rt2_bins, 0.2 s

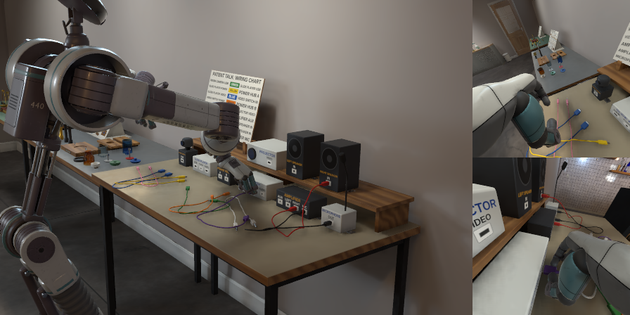R 783 55 821, 37 -7 -93, -12 -99 2, 5, tips 22 39 133, 27 74 136, 9 56 78. L 571 511 1037, 25 0 -97, 0 -100 0, 20, tips 24 -30 134, 25 -87 135, 8 -54 93. Base. Camera -589 -1731 1571, 57 78 -26, 81 -59 0

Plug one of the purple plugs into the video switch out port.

0 130 128 128 116 127 128 255 128 128 128 128 128 128 128 128 128 128 128 128 128 128 128 212 128 128 128 128 128 128 128 128 128 128 128 128
